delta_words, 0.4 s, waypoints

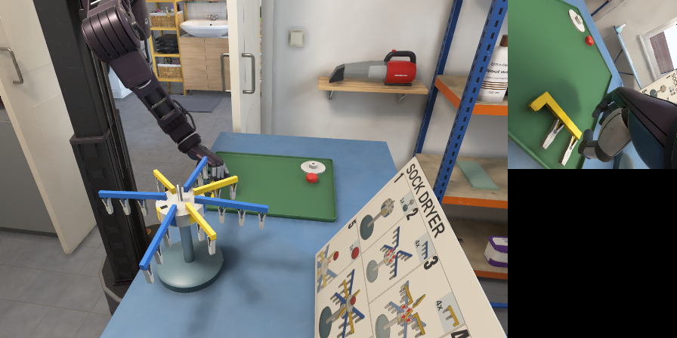R -118 510 758, -1 95 -31, 99 -3 -13, 12, tips 14 22 90, 14 57 91, 5 36 62, -8 33 55, -18 33 50. Base. Camera 556, -1 52 86, 100 1 0

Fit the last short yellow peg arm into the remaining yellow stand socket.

R down 46 away 3 tipaway 0 open 1t500499500i500500500m500500500r500500500l500500500 B500500500
